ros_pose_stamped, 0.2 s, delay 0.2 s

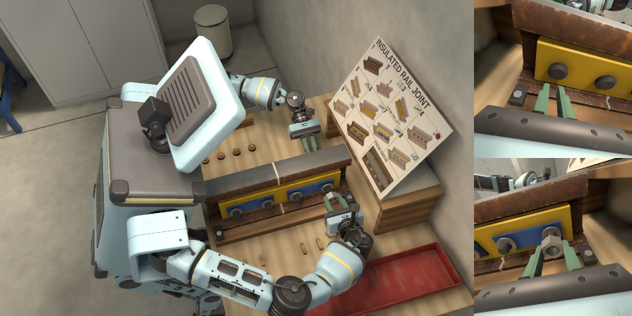R 582 -103 103, -1 97 -26, 100 1 0, 35. L 582 102 95, 1 -91 -42, -100 -2 1, 16. Base. Camera 252 -766 1316, 4 61 -79, 97 -22 -12
right_pose: {position: {x: 0.5819, y: -0.1032, z: 0.1029}, orientation: {x: -0.559, y: -0.561, z: -0.429, w: 0.434}}
right_gripper: {position: 0.0353}
left_pose: {position: {x: 0.5822, y: 0.1022, z: 0.0945}, orientation: {x: 0.604, y: -0.588, z: 0.380, w: 0.380}}
left_gripper: {position: 0.0157}
base: {forward: 0.0000, left: 0.0000, turn_left: 0.000}

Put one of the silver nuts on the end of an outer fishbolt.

right_pose: {position: {x: 0.5808, y: -0.0993, z: 0.1012}, orientation: {x: -0.559, y: -0.561, z: -0.430, w: 0.433}}
right_gripper: {position: 0.0208}
left_pose: {position: {x: 0.5807, y: 0.0950, z: 0.0961}, orientation: {x: 0.604, y: -0.588, z: 0.380, w: 0.380}}
base: {forward: 0.0001, left: -0.0001, turn_left: 0.000}
